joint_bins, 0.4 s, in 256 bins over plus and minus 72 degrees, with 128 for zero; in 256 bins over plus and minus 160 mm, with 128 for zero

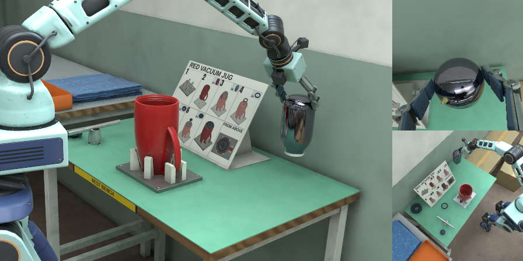R joints -3 54 -6 69 45 26 122, 821 69 976, 59 25 -77, 40 -92 2, 93. Torso joints 387. Base. Camera -155 -1174 1391, 44 84 -32, 89 -45 5

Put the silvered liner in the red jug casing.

132 105 138 152 124 131 119 128 128 128 128 128
